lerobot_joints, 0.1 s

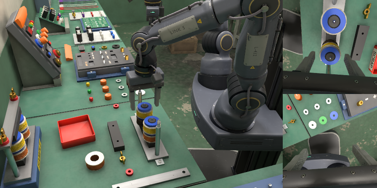R joints -26 9 7 98 -18 84 36, 360 -112 233, 0 0 -100, 0 -100 0, 110. L joints -6 12 3 112 -24 61 129, 384 209 109, 0 0 -100, 95 31 0, 72. Torso joints 397. Base. Camera 378 906 604, 2 -84 -55, -100 -2 0
{"right_j1.pos": -25.7, "right_j2.pos": 9.0, "right_j3.pos": 6.5, "right_j4.pos": 98.3, "right_j5.pos": -18.0, "right_j6.pos": 84.1, "right_j7.pos": 35.9, "right_grip.pos": 100, "left_j1.pos": -6.2, "left_j2.pos": 11.5, "left_j3.pos": 3.0, "left_j4.pos": 112.4, "left_j5.pos": -23.6, "left_j6.pos": 61.5, "left_j7.pos": 129.3, "left_grip.pos": 65, "t1.pos": 396.9, "forward.pos": 0.0, "left.pos": 0.0, "turn_left.pos": 0.0}

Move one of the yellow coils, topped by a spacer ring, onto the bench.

{"right_j1.pos": -25.7, "right_j2.pos": 9.0, "right_j3.pos": 6.5, "right_j4.pos": 98.4, "right_j5.pos": -18.0, "right_j6.pos": 84.1, "right_j7.pos": 35.9, "right_grip.pos": 100, "left_j1.pos": -5.6, "left_j2.pos": 13.2, "left_j3.pos": 2.3, "left_j4.pos": 114.0, "left_j5.pos": -24.4, "left_j6.pos": 58.0, "left_j7.pos": 129.6, "left_grip.pos": 65, "t1.pos": 397.0, "forward.pos": 0.1, "left.pos": -0.1, "turn_left.pos": 0.0}
